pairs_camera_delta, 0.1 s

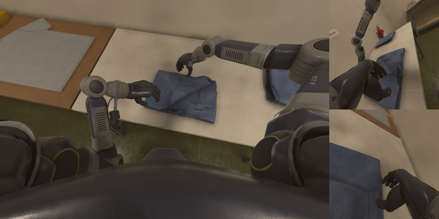R 112 -216 716, 6 46 89, -71 -60 36, 47, tips 15 16 124, 21 78 125, 4 78 125, -12 78 121, -28 80 109. L -61 -37 557, 25 32 92, -91 39 11, 36, tips 15 -21 124, 21 -73 126, 4 -72 125, -13 -73 122, -28 -75 109. Base. Head 0 66. Camera 1458, 0 -40 -91

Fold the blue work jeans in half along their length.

R: position x=-1 y=+6 z=+15 rotation rx=+0.3 ry=-0.3 rz=+0.5 grip=+1 thumb thumb_x=+0 thumb_y=-1 thumb_z=+1 index index_x=+0 index_y=+0 index_z=+0 middle middle_x=+0 middle_y=+1 middle_z=+0 ring ring_x=+0 ring_y=-1 ring_z=+1 little little_x=+0 little_y=+0 little_z=+0 | L: position x=+0 y=+0 z=+0 grip=-1 thumb thumb_x=+0 thumb_y=+0 thumb_z=+0 middle middle_x=+0 middle_y=+0 middle_z=+0 ring ring_x=+0 ring_y=+0 ring_z=+0 | base forward=+0 left=+0 turn_left=+0.0
